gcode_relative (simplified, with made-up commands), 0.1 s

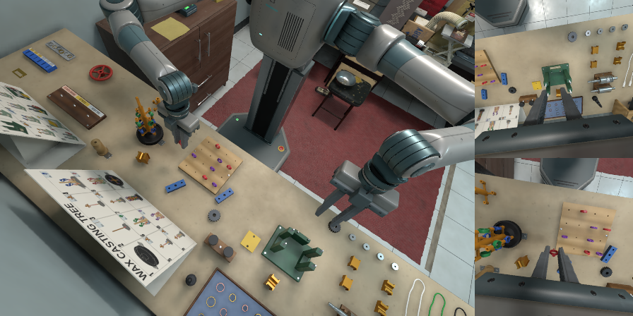R 620 -53 971, 4 0 -100, 0 100 0, 21. L 606 455 1120, 26 0 -97, 0 100 0, 35. Base. Camera 906 287 1696, -44 -18 -88, -58 81 12

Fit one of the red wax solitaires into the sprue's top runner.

T1 G91 G1 X-10.5 Y-19.6 Z13.5 A0.0 B0.0 C0.0 S0.1
T2 G91 G1 X-0.1 Y-0.4 Z0.2
